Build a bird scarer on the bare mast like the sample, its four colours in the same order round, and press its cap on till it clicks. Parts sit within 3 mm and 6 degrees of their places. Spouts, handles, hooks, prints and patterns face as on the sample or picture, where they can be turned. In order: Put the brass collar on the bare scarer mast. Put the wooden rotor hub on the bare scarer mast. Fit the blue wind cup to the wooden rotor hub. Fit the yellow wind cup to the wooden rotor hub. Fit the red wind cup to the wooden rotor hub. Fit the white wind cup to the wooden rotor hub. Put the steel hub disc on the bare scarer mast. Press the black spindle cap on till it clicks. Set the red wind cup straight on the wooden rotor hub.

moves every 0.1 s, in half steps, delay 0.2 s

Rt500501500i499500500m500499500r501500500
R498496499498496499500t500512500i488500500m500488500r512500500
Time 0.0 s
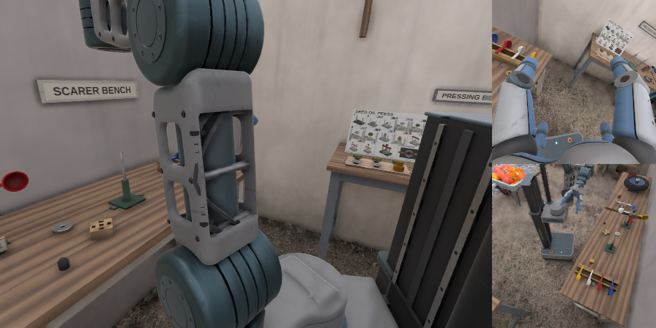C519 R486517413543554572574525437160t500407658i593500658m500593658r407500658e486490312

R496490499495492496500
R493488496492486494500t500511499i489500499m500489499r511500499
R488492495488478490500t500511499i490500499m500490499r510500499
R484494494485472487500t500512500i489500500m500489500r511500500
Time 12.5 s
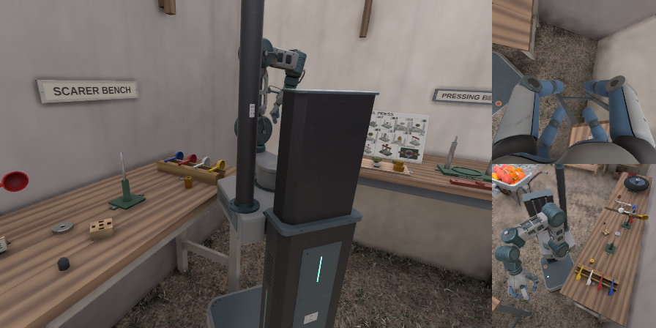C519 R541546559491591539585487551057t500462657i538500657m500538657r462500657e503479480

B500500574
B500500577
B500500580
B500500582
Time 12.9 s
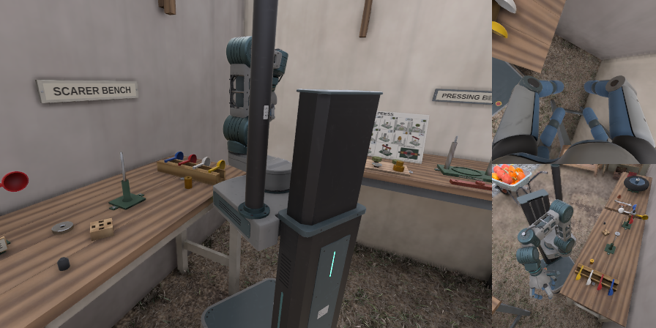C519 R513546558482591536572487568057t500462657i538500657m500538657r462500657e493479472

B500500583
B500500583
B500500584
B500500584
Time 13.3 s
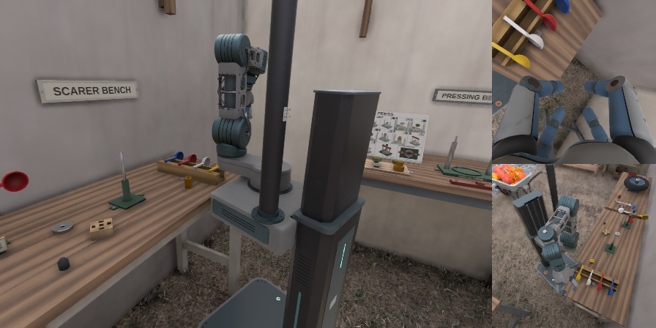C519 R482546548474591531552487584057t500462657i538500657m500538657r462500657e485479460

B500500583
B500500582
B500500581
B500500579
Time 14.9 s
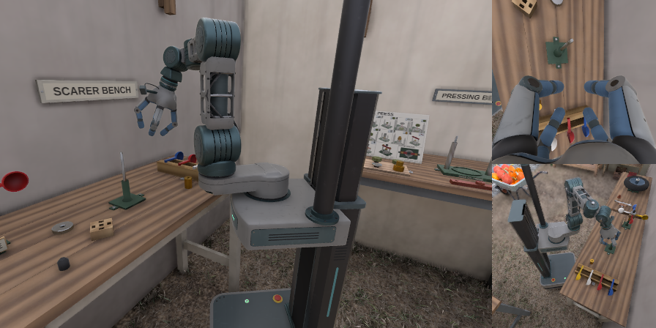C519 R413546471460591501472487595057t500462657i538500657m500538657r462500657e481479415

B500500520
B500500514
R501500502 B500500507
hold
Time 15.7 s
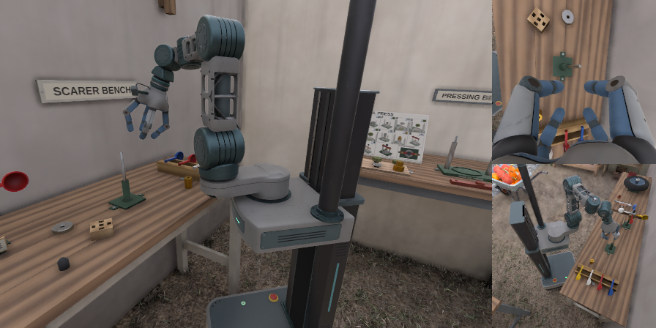C519 R410546461460591497464487592057t500462657i538500657m500538657r462500657e482479412

R548538530511508498500
R562550538512508497500
R571558546512508497500
R576562550512508497500
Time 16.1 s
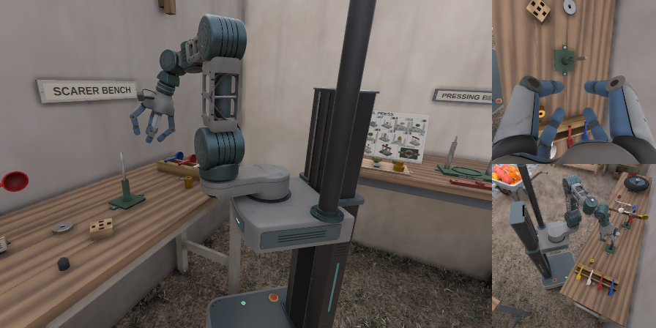C519 R418552466460592504467482593057t500462657i538500657m500538657r462500657e484479407

R576564550510508497500
R576566550505506497500
R576566550502506499500
R574566549500506500500
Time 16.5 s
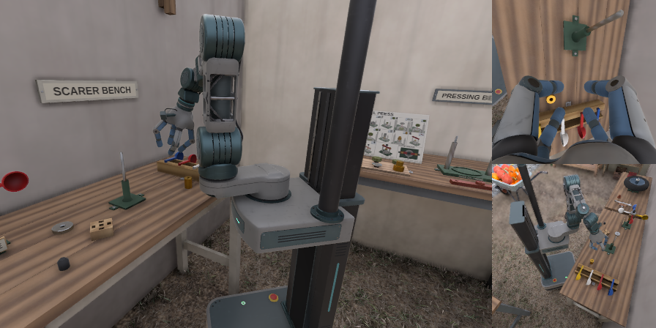C519 R434566476462592513472476593057t500462657i538500657m500538657r462500657e482479409

R568564544497506499500e499500568
R559560537497506499500e506502569
R543546526
R525532518
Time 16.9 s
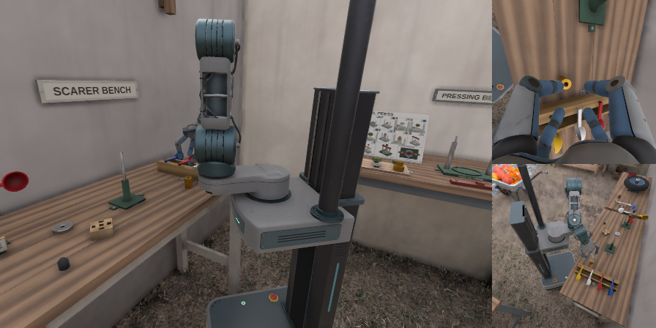C519 R449580486462592513476477594057t500462657i538500657m500538657r462500657e480479423

R510518506
R503504501500502500500
hold
hold
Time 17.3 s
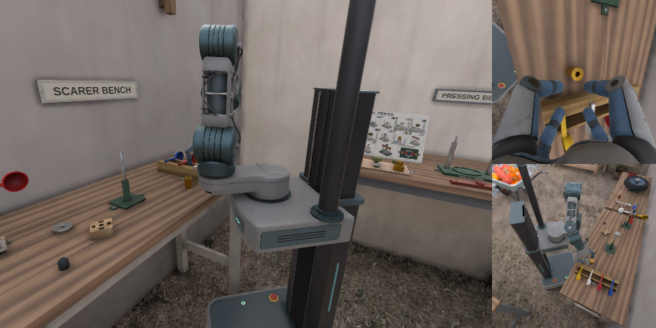C519 R454586490462592513477477594057t500462657i538500657m500538657r462500657e481480428

R488510495505502497500
R476522491509502495500e507504484
R462536483512504493500e506508487
R456548480514504492500e499512494
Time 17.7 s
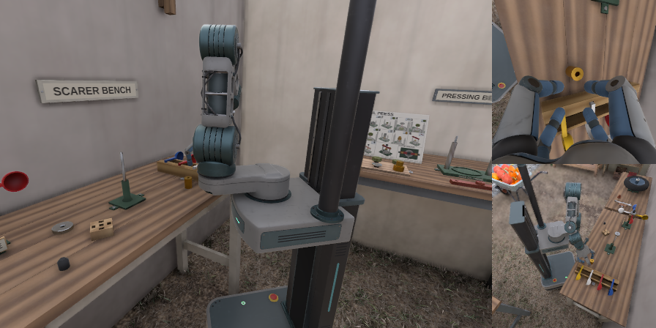C519 R453588489464592516478475594057t500462657i538500657m500538657r462500657e481480427

R458554483514504492500e489516504
R467552487513502495500
R482542492508502498500
R493530497
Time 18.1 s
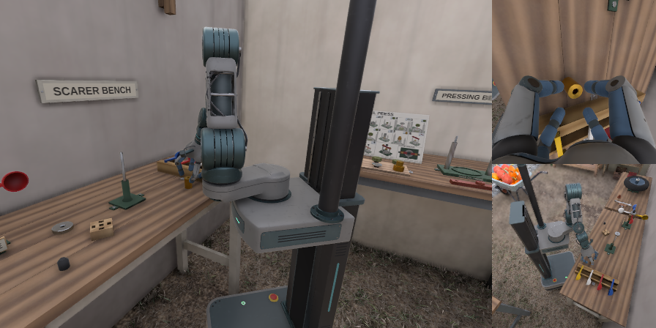C519 R444598486469592525479468592057t500462657i538500657m500538657r462500657e479483428

R500514500
hold
R500500500
hold
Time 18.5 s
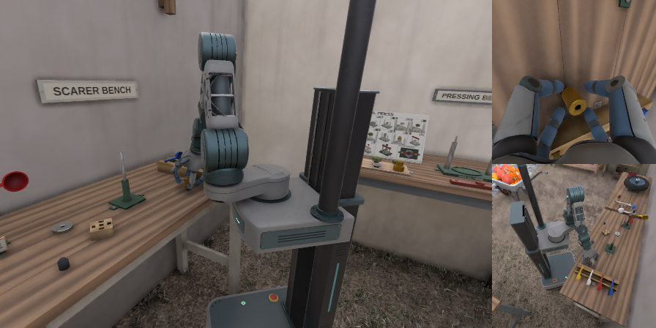C519 R443603485470591527479466592057t500462657i538500657m500538657r462500657e478484431

Rt500505500i495500500m500495500r505500500
Rt500511500i489500500m500489500r511500500
Rt500511500i489500500m500489500r511500500
Rt500512500i489500500m500489500r511500500
Rt500502500i498500500m500498500r502500500
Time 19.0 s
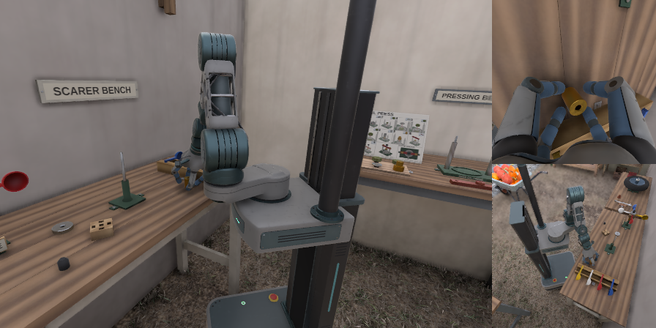C519 R443603485470591527479466592042t500470657i531500657m500531657r469500657e478484431

Rt500503499i495500498m500495498r505500498
Rt500508495i487500493m500486493r513500493
Rt500513493i480500489m500478489r521500489
R500496500i482500491m500480490r519500491
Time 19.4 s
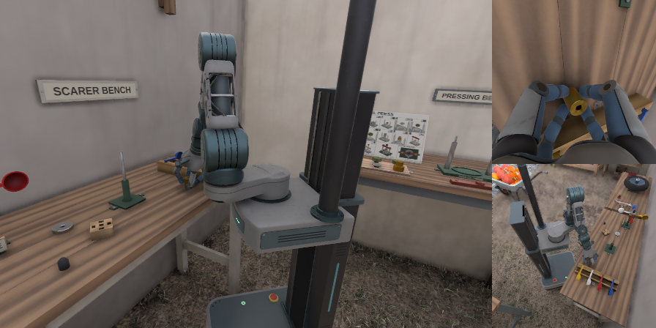C519 R443603485470591527479466592031t500475657i525500657m500526657r475500657e478484431

R499480498
R495460496500498500500m500482491
R483438487499494498500
R467422475498492497500
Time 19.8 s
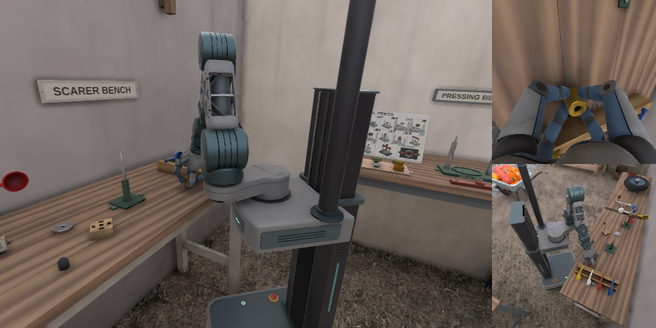C519 R442601485470591527479466592027t500477655i523500655m500524656r477500656e479483427

R452416466498492497500
R442416458499492498500
R437420453499490498500
R434422451499490498500
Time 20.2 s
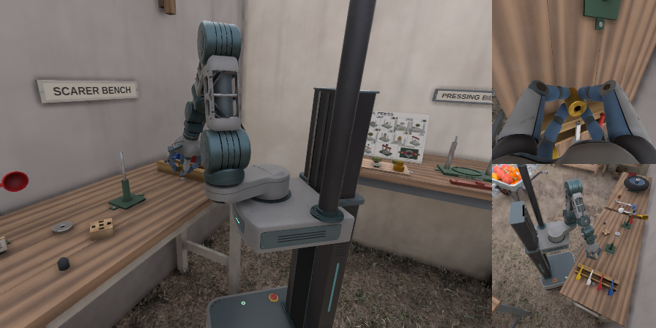C519 R435585479470592524473467591027t500477655i523500655m500524656r477500656e482480412

R432426452499492498500
R429428451499492498500
R428432450497492499500
R427434448497492499500
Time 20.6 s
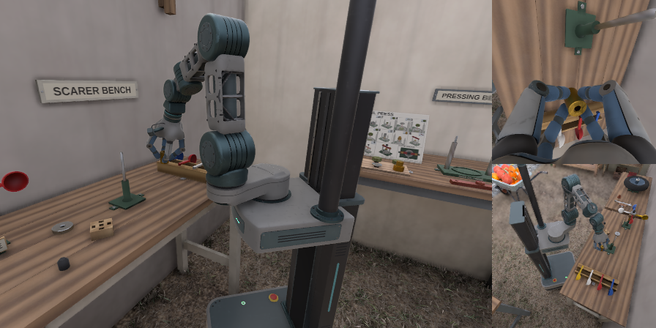C519 R420568469470593522467468589027t500477655i523500655m500524656r477500656e485479406

R426440446499490498500
R427446448499490498500
R436460454497490499500
R448478463497490499500
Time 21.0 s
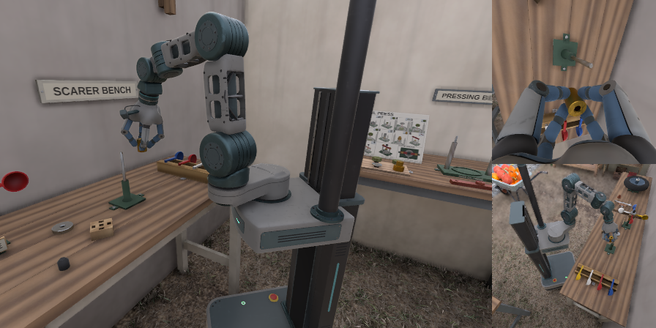C519 R404555457470594519461470587027t500477655i523500655m500524656r477500656e482479406

R469500479497492499500t500509496r519500491
R488516491
R496514498
hold
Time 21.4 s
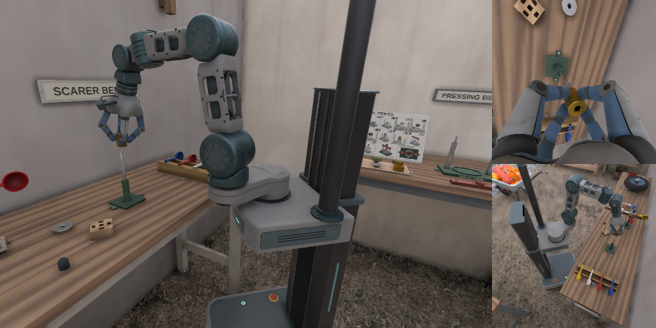C519 R395552450471594515455472585027t500477655i523500655m500524656r477500656e477480407

hold
hold
R499506503499500498500
R496512505497500495500
R496516505
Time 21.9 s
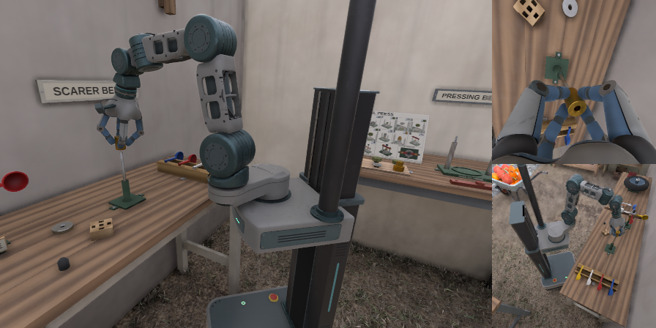C519 R395553450470594515455472585027t500477655i523500655m500524656r477500656e477480408

R499518503
R502510499
hold
Ri484500493m499482491r519500490
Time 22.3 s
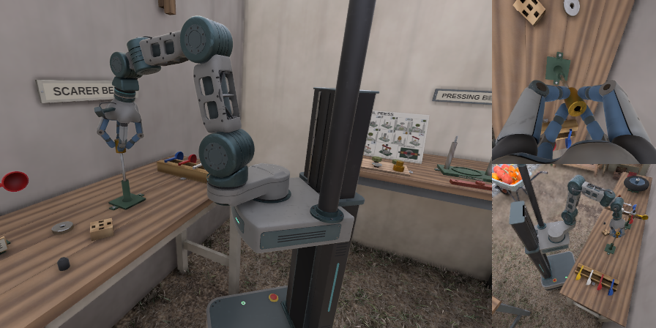C519 R394557450472595514454474585027t500477655i523500655m500524656r477500656e475481409

hold
R501500502
R499516503
R499536503
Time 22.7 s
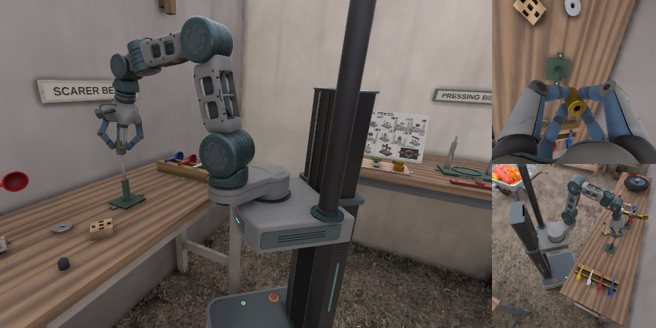C519 R394557450473595514454475585027t500477656i522500655m500523656r477500656e475481409

R499554503
R500564504
R502566503
R499566503
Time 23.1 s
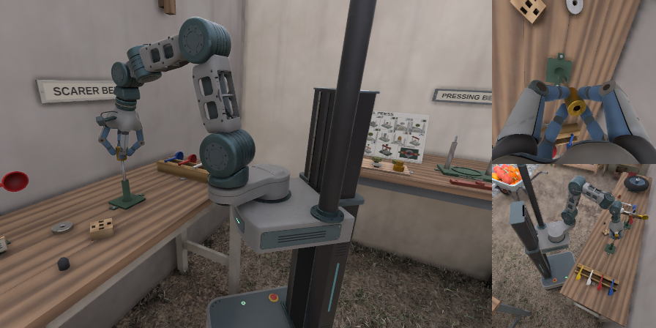C519 R394566450473595514454475585027t500477656i523500655m500523655r477500656e472482410

R499556503
R499542503
R501530502m499483492
R501522502
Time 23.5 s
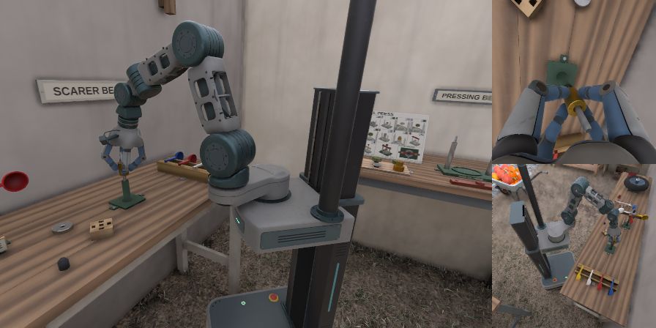C519 R394579450473595514454475585027t500477656i523500656m500523655r477500656e468483412

hold
Re500508496
hold
hold
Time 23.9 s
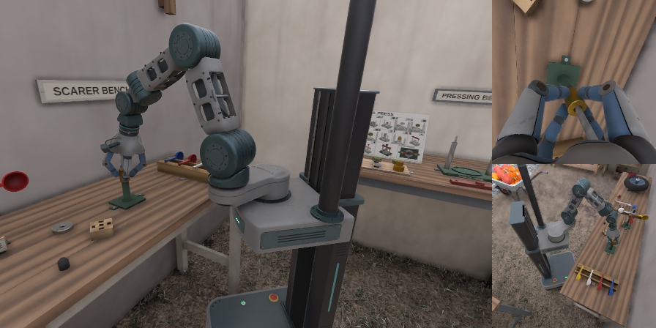C519 R394583450473595514454475585027t500477656i523500656m500523655r477500656e467484412

hold
Rt500507497i488499494m499487494r514499493
Rt500503499i496500498m500496498r505500498
R499498503t500499500i501500500m500501500r499500500
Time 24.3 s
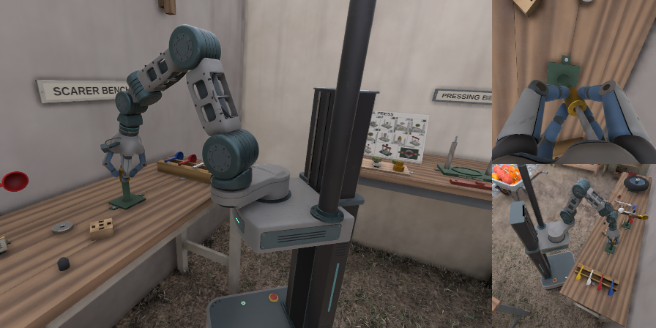C519 R394583450473595514454475585027t500477656i523500656m500523655r477500656e467484412

R498492501t500497500i503500500m500503500r497500500
R500478500t500495500i504500500m500505500r495500500
R501460497t500482501i518500501m500518501r481500501
R503436489497500502500t500475501i524500501m500523501r476500501
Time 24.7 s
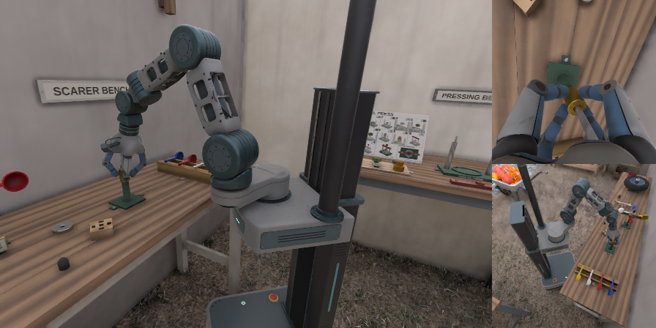C519 R394581451473595514455474585032t500473656i525500656m500525656r475500656e468484412

R506420478494500506500t500482501m500519501
R512416458492498510500i511500500
R516422437489496513500m500505500r496500500
R521442418488496514500
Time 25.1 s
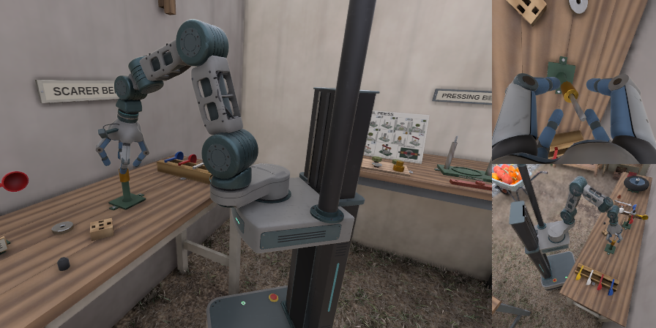C519 R395567447469594511455475586077t500450657i548500657m500547657r452500657e477481407

R524468404487496513500
R526498399488496512500
R524522400492498507500
R522546408
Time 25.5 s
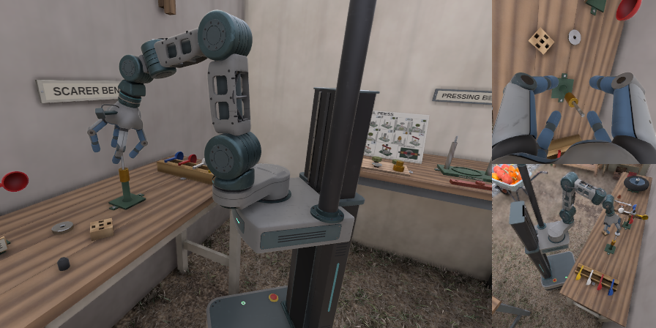C519 R399556429459591502455478587081t500450657i550500657m500550657r450500657e491479398

R520564416498498501500
R516580430
R512588446
R509590464
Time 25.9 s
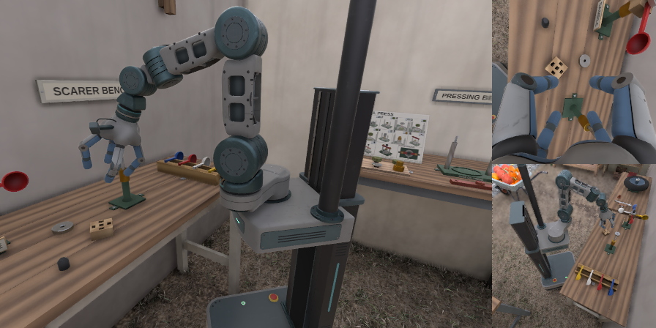C519 R404567409457590499455479587081t500450657i550500657m500550657r450500657e495479394

R506584478
R504564491
R502542496
R500520500
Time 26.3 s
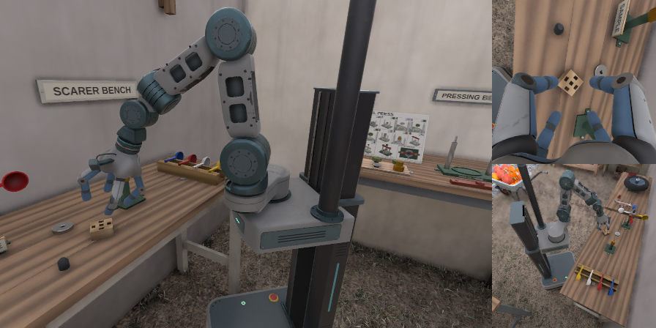C519 R406586402457590500455479587081t500450657i550500657m500550657r450500657e487480395

hold
hold
hold
R494506501501500495500
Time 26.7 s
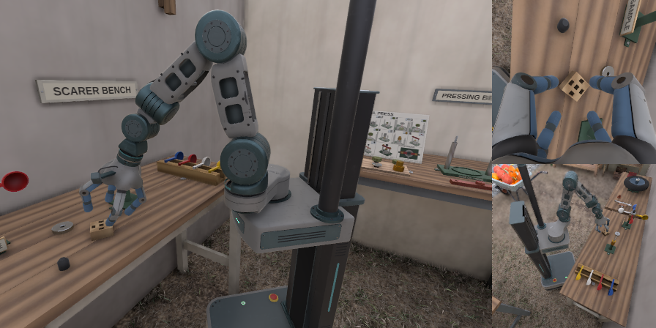C519 R406590402457590499455479587081t500450657i550500657m500550657r450500657e485481395

R487514501500500488500
R475522501500500481500
R470530504502502476500
R470530501500502469500
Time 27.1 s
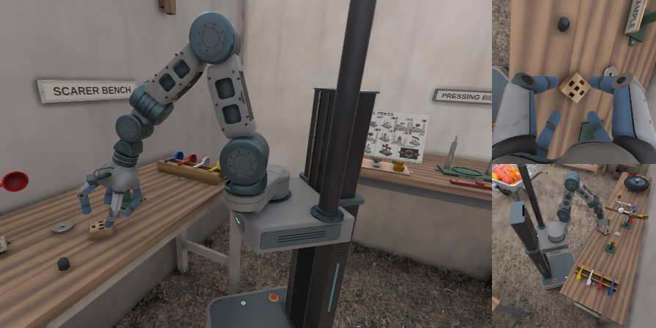C519 R403593402465594500453482587081t500450657i550500657m500550657r450500657e478482396

R475528501499500468500
R480524502500500469500
R487522501500500472500
R491520501498500478500
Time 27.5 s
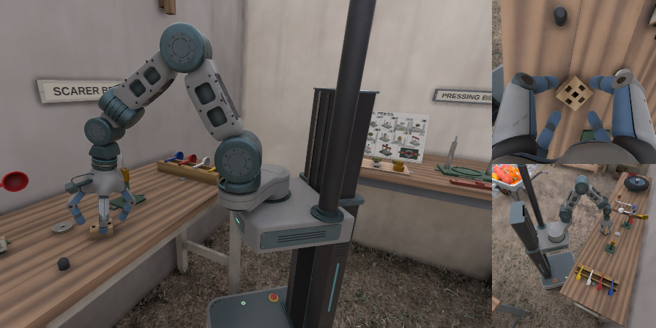C519 R398599402487599501451493587081t500450657i550500657m500550657r450500657e462488398

R494520501500500484500
R498520501499500491500
R500522500
R500514500
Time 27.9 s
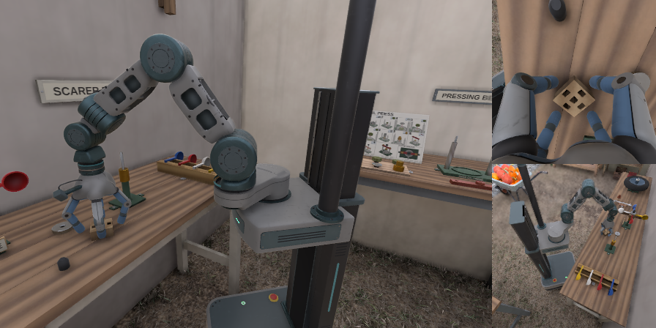C519 R397604403500600500451500587081t500450657i550500657m500550657r450500657e453492399

R500504500
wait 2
Rt500506500i495500500m500495500r506500500
Rt500512500i489500500m500489500r512500500
Rt500512500i489500500m500489500
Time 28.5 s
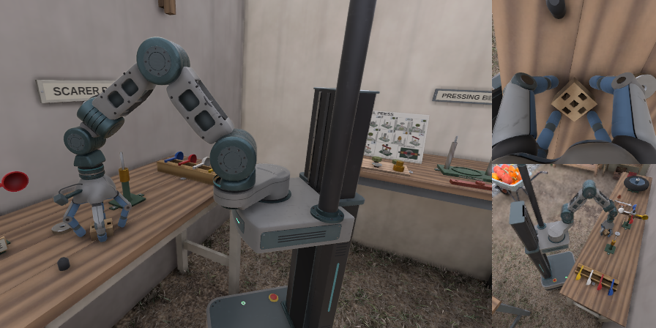C519 R397605402500600500451500587081t500450657i550500657m500550657r450500657e452493400

Rt500512500i489500500m500489500r511500500
Rt500505500i490500500m500490500r504500500
Rt500505500i496500500m500496500r504500500
Rt500501500i499500500m500499500r501500500
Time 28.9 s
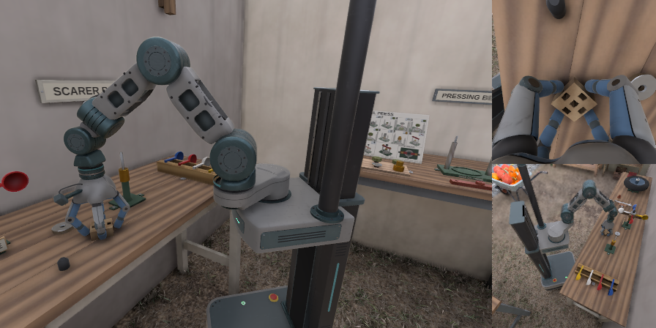C519 R397605402500600500451500587054t500465658i537500657m500538657r463500657e452493400

Rt500506498i493500498m500493498r508500498
Rt500510496i485500495m500485495r515500495
Rt500513495i481500493m500480493r519500493
R500498500
R500484500r517500494
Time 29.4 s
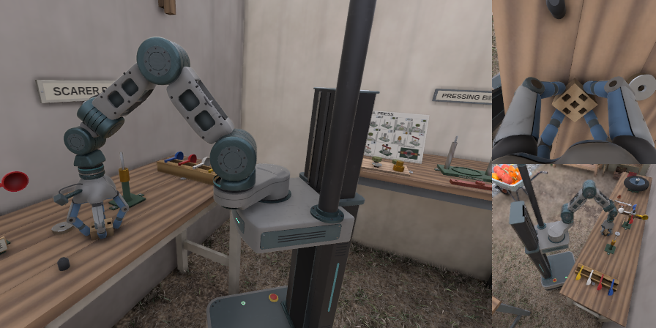C519 R397605402500600500451500587051t500466657i535500657m500536657r465500657e452493400

R498464501
R499440505500504500500e530484496
R498420513500510500500
R500408523502516499500
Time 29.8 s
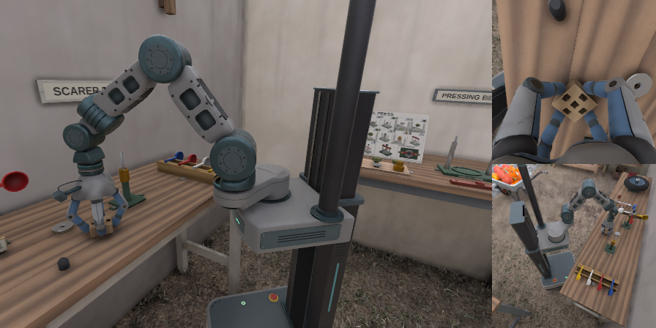C519 R397600403500600500451500587050t500467657i535500657m500536657r466500657e456491399

R499406533502520499500
R496408544499524498500
R497410553499524498500
R495414561500524500500
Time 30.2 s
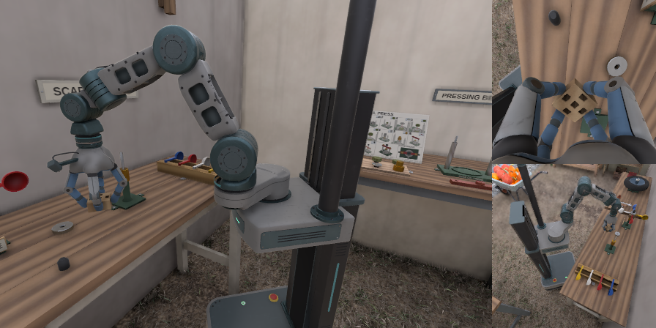C519 R397580408499600501462499593050t500467657i535500657m500536657r466500657e463486401

R495420566500524500500
R496426572499524498500
R495432577499526498500
R492440584500528500500
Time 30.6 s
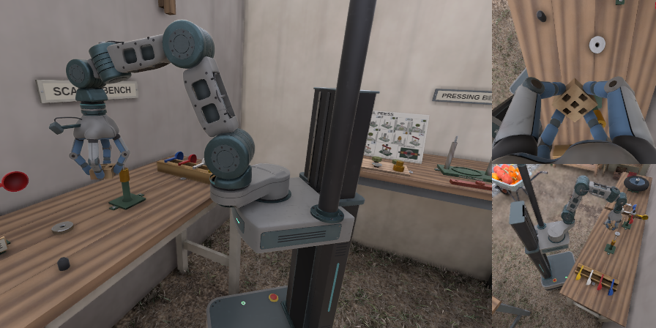C519 R396562421499600500480500598050t500467657i535500657m500536657r466500657e465483407

R494450587502530499500
R494468585502532499500
R494486573500532500500
R495506554500526500500
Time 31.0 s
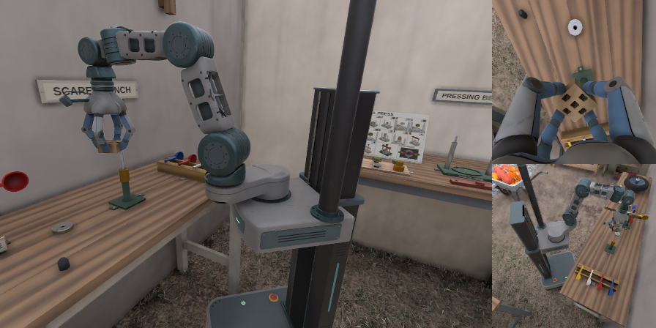C519 R395550440500600500501500600050t500467657i535500657m500536657r466500657e462484415

R497520534500520500500
R499528517500512500500
R500530507
hold
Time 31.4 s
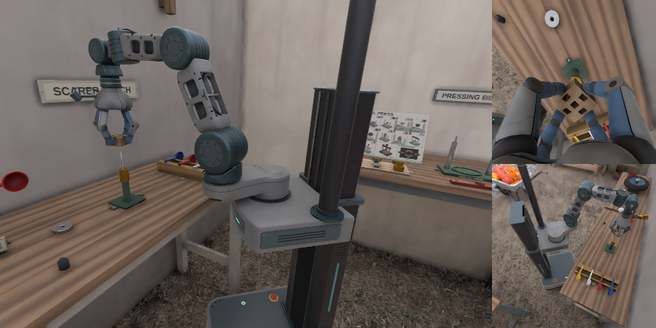C519 R394552450500600500519500598050t500467657i535500657m500536657r466500657e459485420

R500506500
hold
hold
R501506497500502500500
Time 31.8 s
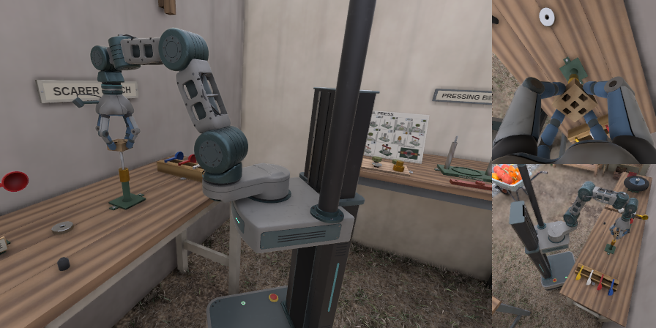C519 R394555451500600500520500598050t500467657i535500657m500536657r466500657e459485420

R501514495
R501518495
R501518497
R500510500
